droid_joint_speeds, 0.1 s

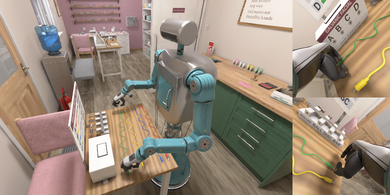R joints -2 23 -10 120 5 -76 27, 406 -269 891, -1 -2 -100, 99 -13 -1, 9, tips 18 30 107, 18 64 108, 6 43 74. L joints 3 24 -9 102 19 -60 5, 445 277 836, 0 2 -100, -99 15 0, 9, tips 17 -30 106, 18 -64 107, 6 -43 74. Torso joints 405. Base. Camera 518 741 1640, -28 -79 -55, -94 33 0

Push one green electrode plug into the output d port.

[-0.05, -0.05, -0.05, -0.16, -0.09, 0.20, 0.02, 0.90, 0.000, 0.000, 0.000, 0.000, 0.000, 0.000, 0.000, 0.000, 0.000, 0.06, -0.08, -0.02, -0.09, -0.11, 0.00, 0.06, 0.90, 0.000, 0.000, 0.000, 0.000, 0.000, 0.000, 0.000, 0.000, 0.000, 0.000, 0.000, 0.000, 0.00]
